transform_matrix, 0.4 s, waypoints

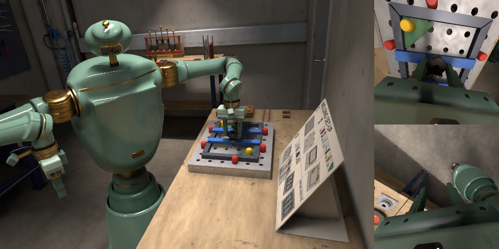R 365 -359 172, 1 0 -100, -100 1 -1, 50. L 406 330 105, 0 0 -100, -87 -50 0, 46. Base. Camera 1194 -438 674, -75 51 -42, 60 79 -10
right matrix: -0.011 -1.000 0.009 0.365 -1.000 0.011 0.001 -0.359 -0.001 -0.009 -1.000 0.172; gripper: 0.050
left matrix: 0.501 -0.866 0.003 0.406 -0.866 -0.501 0.001 0.330 0.000 -0.003 -1.000 0.105; gripper: 0.046
base: 0.000 0.000 0.000

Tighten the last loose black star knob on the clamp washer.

left matrix: -0.373 -0.928 -0.002 0.407 -0.928 0.373 0.006 0.331 -0.005 0.004 -1.000 0.105; gripper: 0.037
